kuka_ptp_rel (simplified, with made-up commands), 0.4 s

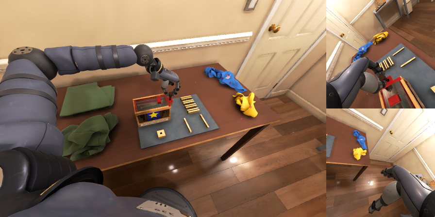R joints -42 87 88 107 92 -100 14, 386 -487 380, 0 0 -100, 100 0 0, 96, tips 15 -12 123, 21 106 124, 4 106 125, -13 107 122, -28 104 102. L joints 99 52 -101 105 97 -47 -3, 544 149 164, 0 -1 -100, -59 81 -1, 14, tips 15 -32 124, 24 -61 126, 6 -61 125, -10 -42 56, -22 -42 51. Torso joints 631. Base. Head 21 49. Camera 123 27 559, 61 23 -76, 35 -93 0

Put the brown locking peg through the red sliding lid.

R: PTP_REL {A1 -0.03, A2 -0.03, A3 -0.03, A4 -0.06, A5 -0.01, A6 0.05, A7 -0.07}
L: PTP_REL {A1 -1.75, A2 0.33, A3 0.21, A4 -0.56, A5 0.98, A6 1.25, A7 -1.94}
L: GRIP(0.0)
